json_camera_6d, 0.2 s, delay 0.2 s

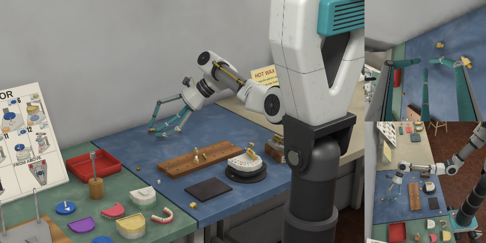R -87 26 1933, -74 60 30, 68 68 29, 28, tips 0 -20 199, 18 10 199, -17 10 200. Base. Camera 869, -1 -91 -42
{"arm": {"position": [-0.087, 0.026, 1.933], "rotation": [0.032, -0.418, 0.908, 0.676, 0.678, 0.288], "gripper": 0.028, "thumb": [0.000, -0.020, 0.199], "index": [0.018, 0.010, 0.199], "middle": [-0.017, 0.010, 0.200]}, "base": [0.000, 0.000, 0.000]}

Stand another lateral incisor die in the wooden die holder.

{"arm": {"position": [-0.082, 0.008, 1.914], "rotation": [0.031, -0.419, 0.908, 0.779, 0.579, 0.240], "gripper": 0.028, "thumb": [0.000, -0.021, 0.199], "index": [0.017, 0.010, 0.199], "middle": [-0.017, 0.010, 0.199]}, "base": [0.000, 0.000, 0.000]}
